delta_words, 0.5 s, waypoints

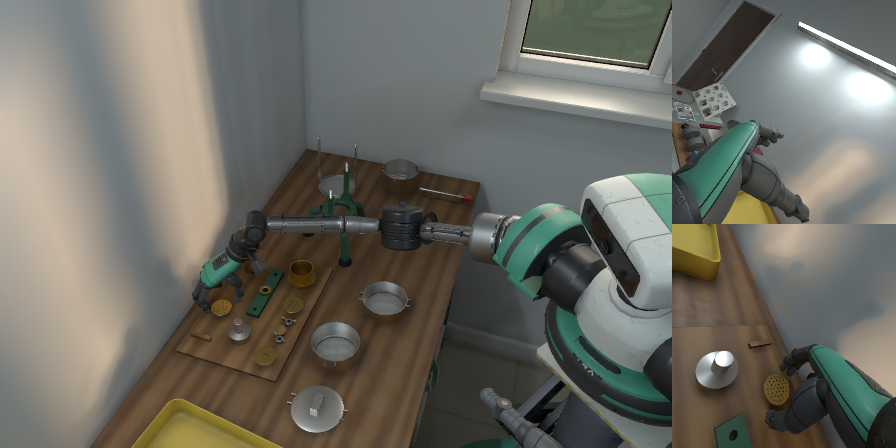R -272 1026 928, 1 100 1, -94 1 -34, 61, tips 15 9 124, 24 85 126, 6 85 125, -10 40 66, -22 39 59. L 126 529 306, -73 4 68, 68 15 72, 96, tips 15 12 123, 21 -106 124, 4 -106 125, -13 -107 122, -28 -104 102. Base. Camera 1068, 0 64 76, 100 0 0

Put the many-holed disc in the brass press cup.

R left 1 down 22 near 2 tipaway 0 open 1t500500500i500499500m500500500r500500500l500500500 B500500500
